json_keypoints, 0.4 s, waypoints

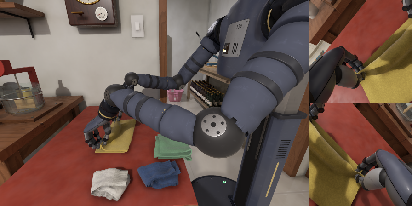R 605 -119 828, -6 -2 -100, 98 21 -6, 1, tips 17 42 123, 22 59 126, 4 58 125, -12 52 122, -28 54 109. L 616 78 828, -8 2 -100, -97 24 8, 2, tips 16 -42 122, 20 -58 125, 4 -59 124, -12 -53 121, -28 -56 110. Base. Camera 417 548 1161, -1 -94 -35, -100 2 -3
{"right": {"points": [612.3, -117.3, 947.8, 595.1, -121.5, 828.7, 615.8, -117.1, 827.4], "thumb": [16.6, 42.1, 122.7], "index": [21.9, 58.6, 125.8], "middle": [3.8, 57.9, 125.0], "ring": [-12.4, 52.4, 121.6], "little": [-27.7, 54.3, 109.4]}, "left": {"points": [625.3, 75.9, 947.2, 605.8, 80.8, 828.4, 626.7, 75.6, 826.7], "thumb": [16.3, -41.7, 122.1], "index": [20.1, -57.8, 125.1], "middle": [3.9, -58.7, 124.3], "ring": [-12.5, -53.5, 121.4], "little": [-27.8, -55.8, 109.6]}, "base": [0.0, 0.0, 0.000]}

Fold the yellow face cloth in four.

{"right": {"points": [615.9, -117.2, 946.4, 598.0, -121.4, 827.3, 619.7, -116.8, 825.9], "thumb": [15.5, 35.5, 123.2], "index": [20.9, 60.6, 124.8], "middle": [3.7, 61.5, 124.5], "ring": [-12.4, 59.5, 121.1], "little": [-27.7, 62.4, 109.4]}, "left": {"points": [629.1, 74.9, 944.8, 607.8, 80.3, 826.2, 632.4, 74.1, 824.2], "thumb": [15.3, -34.1, 123.1], "index": [21.1, -61.3, 124.6], "middle": [3.8, -62.3, 124.8], "ring": [-12.5, -63.1, 121.4], "little": [-28.3, -63.9, 109.6]}}
